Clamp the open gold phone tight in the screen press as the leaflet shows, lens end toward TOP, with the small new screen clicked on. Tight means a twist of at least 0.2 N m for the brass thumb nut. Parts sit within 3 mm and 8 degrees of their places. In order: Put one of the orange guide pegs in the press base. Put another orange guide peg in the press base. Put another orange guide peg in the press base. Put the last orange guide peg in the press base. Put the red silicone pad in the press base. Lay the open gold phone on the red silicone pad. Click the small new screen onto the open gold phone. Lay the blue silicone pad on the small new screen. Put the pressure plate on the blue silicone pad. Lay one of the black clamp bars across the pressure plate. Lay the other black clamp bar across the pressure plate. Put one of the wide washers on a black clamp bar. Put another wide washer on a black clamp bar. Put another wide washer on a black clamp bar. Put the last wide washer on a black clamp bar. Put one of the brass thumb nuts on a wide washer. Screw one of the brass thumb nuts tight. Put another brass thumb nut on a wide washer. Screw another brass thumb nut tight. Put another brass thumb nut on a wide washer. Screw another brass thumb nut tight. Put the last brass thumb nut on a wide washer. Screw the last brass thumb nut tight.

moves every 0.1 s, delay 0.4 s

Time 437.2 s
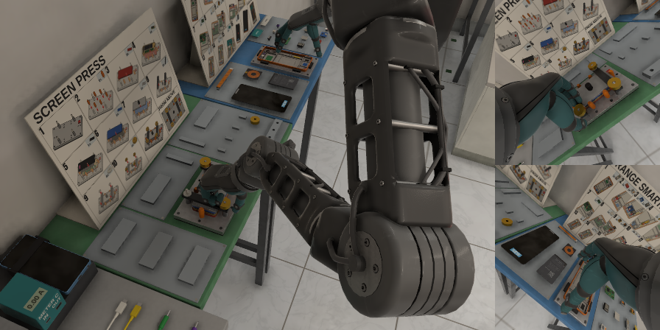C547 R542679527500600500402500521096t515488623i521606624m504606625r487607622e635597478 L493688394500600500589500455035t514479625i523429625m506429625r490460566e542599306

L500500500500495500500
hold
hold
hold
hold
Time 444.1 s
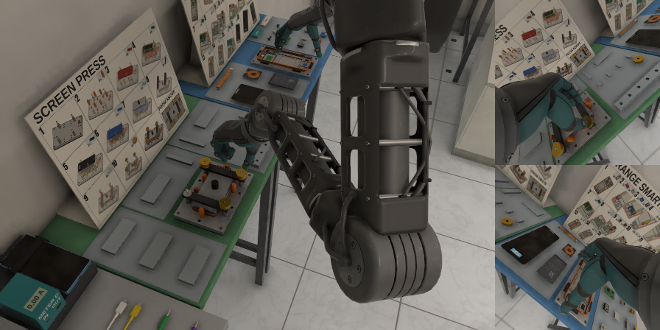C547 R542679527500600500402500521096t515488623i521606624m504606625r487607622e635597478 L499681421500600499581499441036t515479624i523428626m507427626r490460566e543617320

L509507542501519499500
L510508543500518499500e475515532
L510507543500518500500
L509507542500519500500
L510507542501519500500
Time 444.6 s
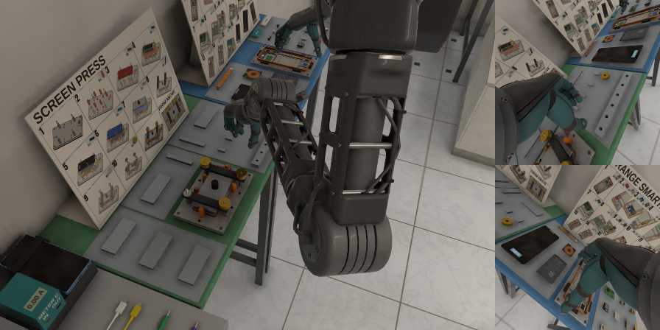C547 R542679527500600500402500521096t515488623i521606624m504606625r487607622e635597478 L504686443500600499556500417036t515479624i523428626m507427626r490460566e535628334

L509507540501518500500
L507505529500513499500
L503503516500507499500
L501501506
hold
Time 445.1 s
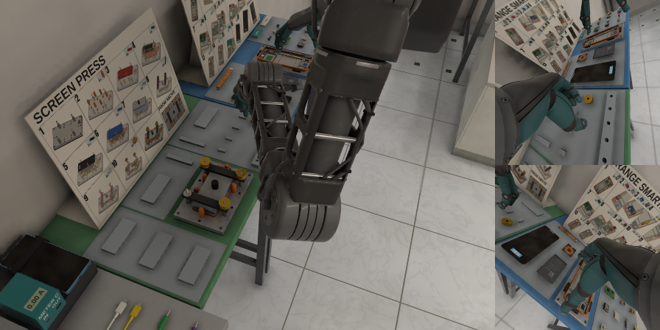C547 R542679527500600500402500521096t515488623i521606624m504606625r487607622e635597478 L509690465500600499526499403036t515479624i523428626m507427626r490460566e523634352

hold
L500500500
hold
hold
L500508499
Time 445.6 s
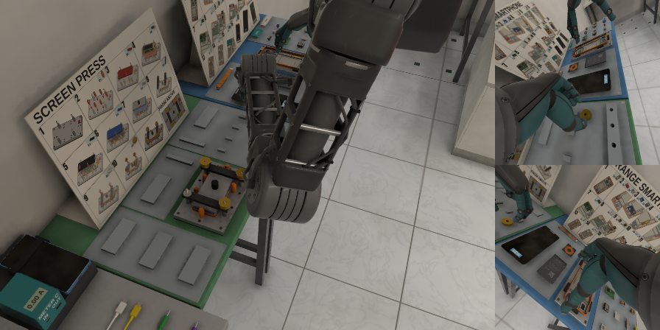C547 R542679527500600500402500521096t515488623i521606624m504606625r487607622e635597478 L510691474500600499513499401037t515479624i523428626m507427626r490460566e518635360

L500515499
L500518499
L500514500
L500509500
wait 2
Lt500494500i500507500m500507500
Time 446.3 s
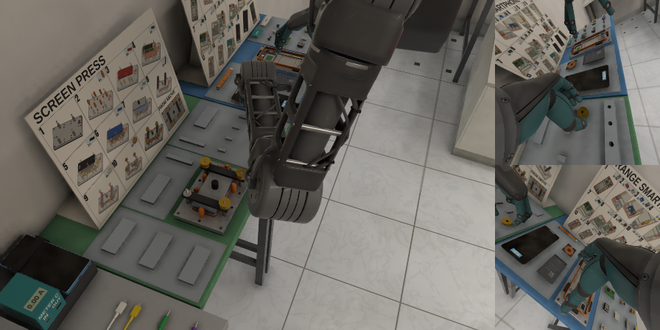C547 R542679527500600500402500521096t515488623i521606624m504606625r487607622e635597478 L510696473500600499513499401037t515479624i523428626m507427626r490460566e519635361

Lt500487500i500513500m500513500
hold
Lt500495499i500503499m500503499
Lt501490497i499505498m499503498r500500498
Lt502483494i499507497m499506496r500500497
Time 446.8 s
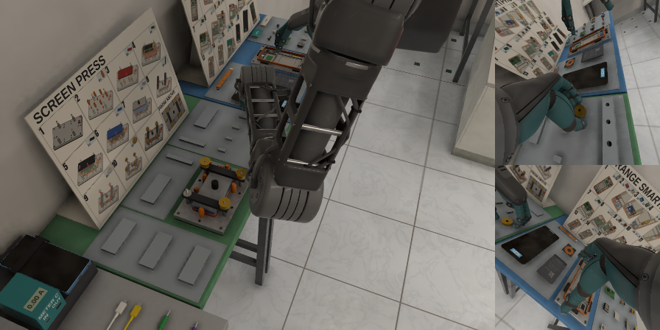C547 R542679527500600500402500521096t515488623i521606624m504606625r487607622e635597478 L510698473500600499513499401035t515478624i523429626m507428626r490460566e519636361

Li499509497
Lt502484495i499510497m500508497r500500497
Lr500500497
hold
Li498510497r500500497
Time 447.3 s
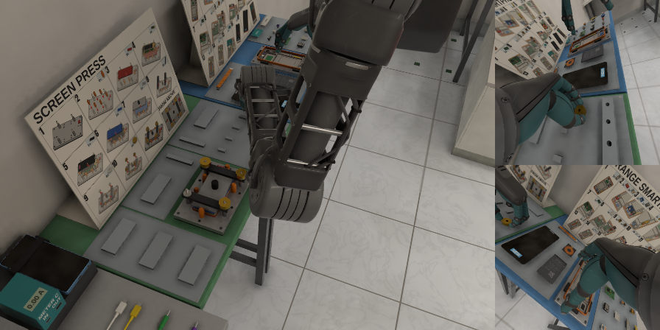C547 R542679527500600500402500521096t515488623i521606624m504606625r487607622e635597478 L510698473500600499513499401018t515469624i524436626m506437625r490460564e519636361

L499499499500499500500
L496492493500493500500m500507497r500499497
L491485484500486500500
L486484474500477500500
L482487467500470500500r500499498
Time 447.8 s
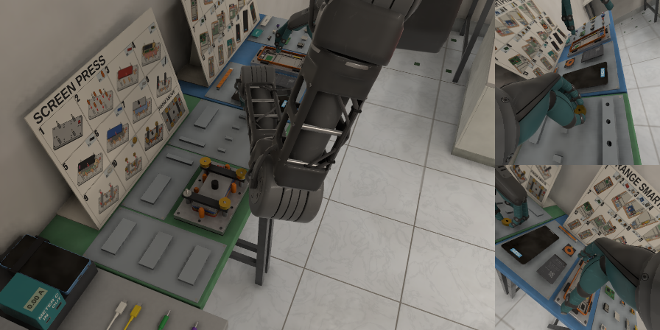C547 R542679527500600500402500521096t515488623i521606624m504606625r487607622e635597478 L510698473500600499513499401017t515469624i524436625m506438625r490460560e519636361

L481489464500466500500
L480489463499465500500e537497483
L479489463499465500500e534496488
L479489464499465501500e533497492
L480489464499465501500
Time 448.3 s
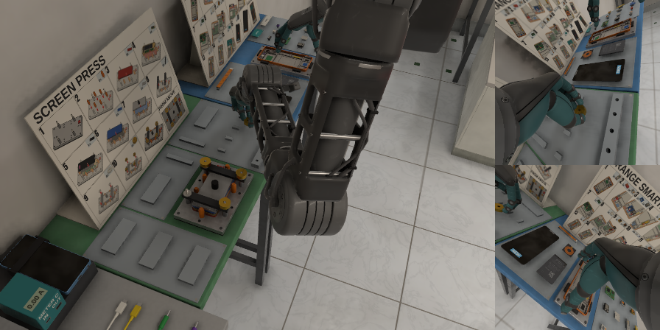C547 R542679527500600500402500521096t515488623i521606624m504606625r487607622e635597478 L505692464501600500542499409017t515469624i524436625m506438625r490459557e529636353

L480489464499465500500
L480489464499466500500
L480489463499466500500
L480489463499465500500
L479489464500465500500e516501514
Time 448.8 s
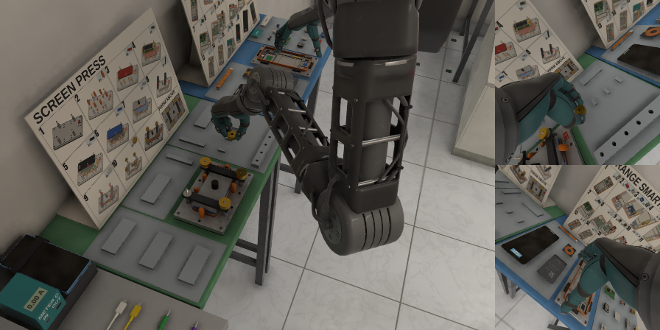C547 R542679527500600500402500521096t515488623i521606624m504606625r487607622e635597478 L495687445501600500587499450017t515469624i524436625m506438625r490458556e547634347

L479489464499465501500e512503516
L479489464499465500500e510504520
L480489464499466500500e508505524
L481490465499466500500e497506519
L483495469499469500500e488506512
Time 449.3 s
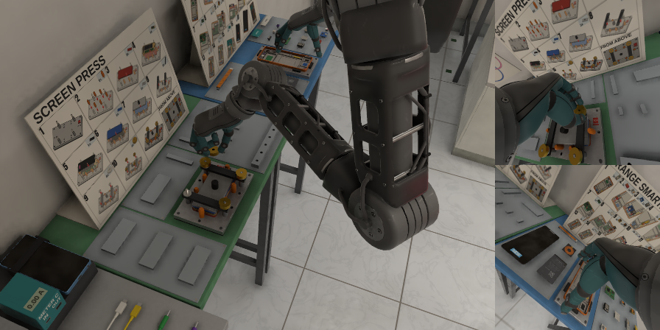C547 R542679527500600500402500521096t515488623i521606624m504606625r487607622e635597478 L485681426501600500600499509017t515469624i524436625m506438625r490458556e559633351

L485502475500474500500e488505511
L491513485500485500500e494503507
L497520494e494501498
L499518498499499500500i498511497m500506498r500499500e494500494
L499510499
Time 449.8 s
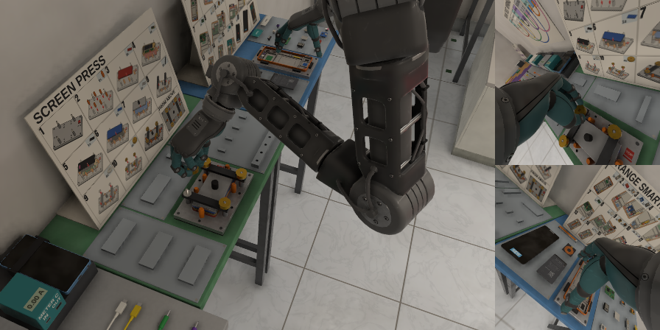C547 R542679527500600500402500521096t515488623i521606624m504606625r487607622e635597478 L475676408500600500577500564017t515469624i524436625m506438625r490458556e560636359

L500504501
hold
hold
L500500500
hold
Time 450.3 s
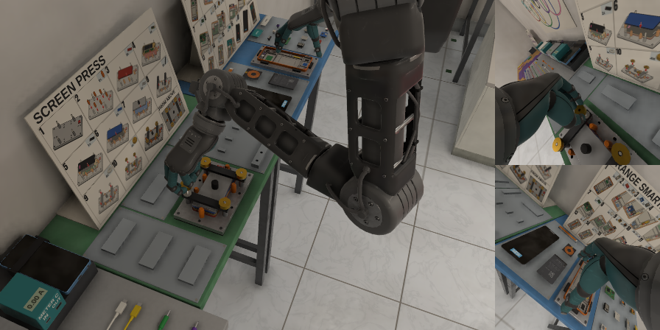C547 R542679527500600500402500521096t515488623i521606624m504606625r487607622e635597478 L473683403500600500567500574017t515469624i524436626m507437625r490457556e557636359

hold
L500501499
L499501498
L499501497
L499501498
hold
L500501500
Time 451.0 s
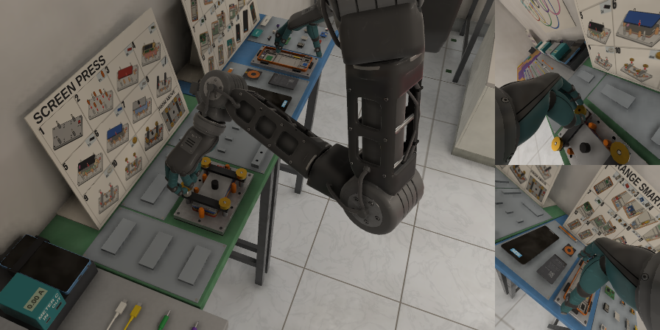C547 R542679527500600500402500521096t515488623i521606624m504606625r487607622e635597478 L473683403500600500568500574017t515469624i524436626m507437625r490457556e557636360

L500503500
L500506500
L500506500
L501505500
hold
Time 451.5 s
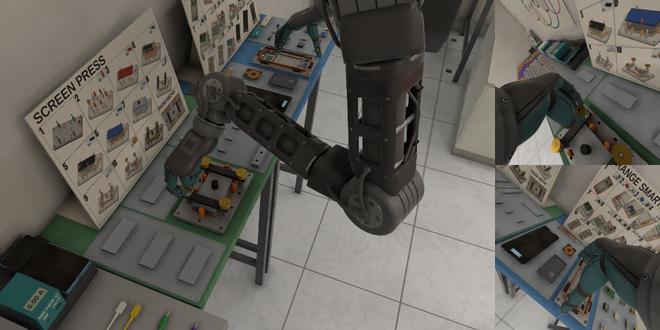C547 R542679527500600500402500521096t515488623i521606624m504606625r487607622e635597478 L473684403500600500568500574017t515469624i524436626m507437625r490457556e557636359

hold
L500503500t504484495
L500506500500504500500
L500505500500523500500
L499502500500544500500e490482441
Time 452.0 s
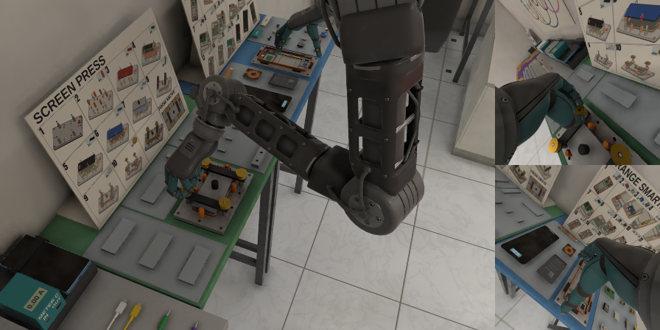C547 R542679527500600500402500521096t515488623i521606624m504606625r487607622e635597478 L473685403500600500568500574017t514469624i524437626m507438625r490457556e557636359

L499501500500555500500t502483495m500503499
L500501500501558500500
L500502501501558500500e461456430
L500502500501554500500t501487497i499507498m500502500
L500501500501535500500t501496499i500502499m500501500
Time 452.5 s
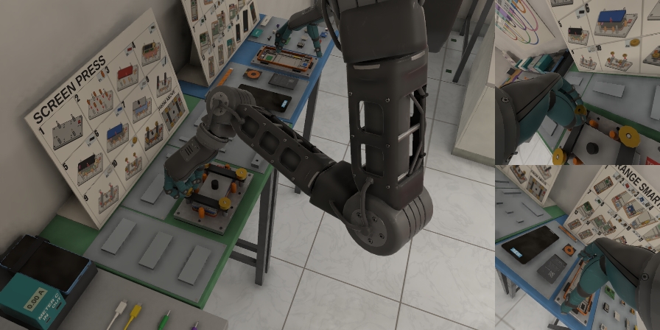C547 R542679527500600500402500521096t515488623i521606624m504606625r487607622e635597478 L473687403500600499591500541017t516470624i523437625m507439624r490457556e556633348

L501501500501515499500t500501500i500499500m500499500
Lt500503500i500497500m500497500
Lt500505500i500495500m500495500
L501501500500500500500t500507500i500493500m500492500r500502504
Lt499504500i500495500m500493500r500501505
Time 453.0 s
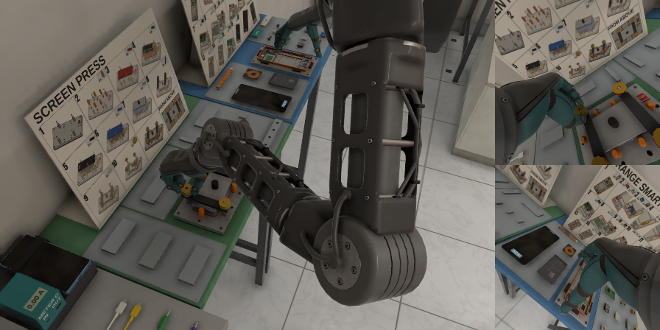C547 R542679527500600500402500521096t515488623i521606624m504606625r487607622e635597478 L472687403500600499593500462018t516471624i524437625m507439625r490457556e539614318

Li500498500r500500506
Lt500499500m500499501r500501506
Lt500499500
L500500501r500502504
hold
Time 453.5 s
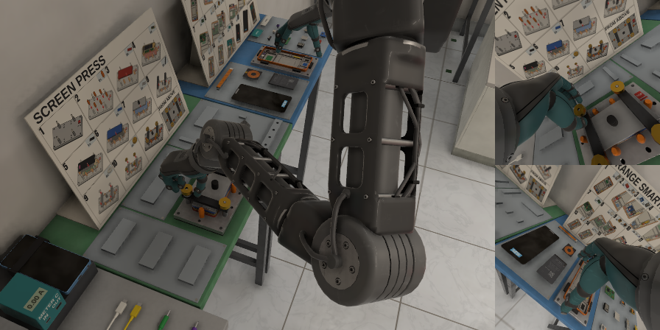C547 R542679527500600500402500521096t515488623i521606624m504606625r487607622e635597478 L473687403500600499592499461033t515478624i524429626m507430625r490458560e538613317

Lr500500501
hold
hold
L489500497
L479500495
L477500497
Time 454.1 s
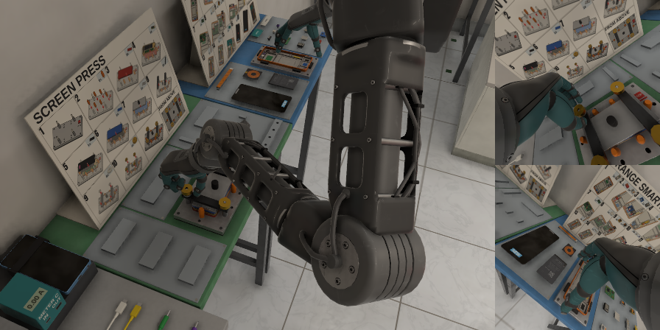C547 R542679527500600500402500521096t515488623i521606624m504606625r487607622e635597478 L473687403500600500592499461032t515477624i524430625m507430626r490460566e538614317

L483499501
L488499507t500494499
L492499511
L496499514t503494500
L501500514t504496500
